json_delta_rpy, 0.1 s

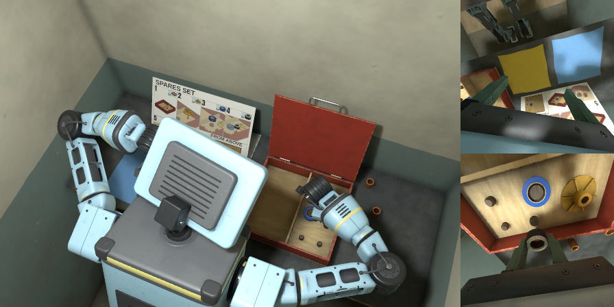R 408 -361 114, 0 -29 -96, 100 0 0, 38. L 298 169 313, 0 -1 -100, 48 88 -1, 110. Base. Camera -157 -347 1591, 40 24 -88, 38 -92 -8

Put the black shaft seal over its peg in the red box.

{"right": {"position": {"x": -0.6, "y": -0.8, "z": -10.1}, "grip": 0.26}}
